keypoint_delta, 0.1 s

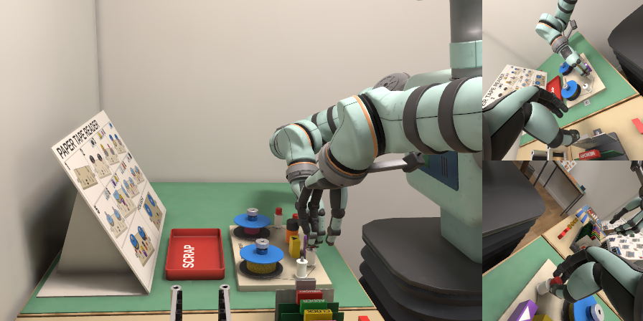R 148 369 845, 1 100 -1, 9 -1 -100, 9, tips 13 27 104, 20 49 105, 5 48 105. L 125 266 643, 0 100 0, 42 0 -91, 33, tips 13 -17 104, 18 -62 105, 3 -62 105. Base. Camera 438, 1 25 97, 100 -3 0

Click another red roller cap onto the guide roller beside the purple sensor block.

R500502500501501491499501509t500505498i500498499m500496498 L500500500498500504502500496t500500500i500500500m500500500 B500500500
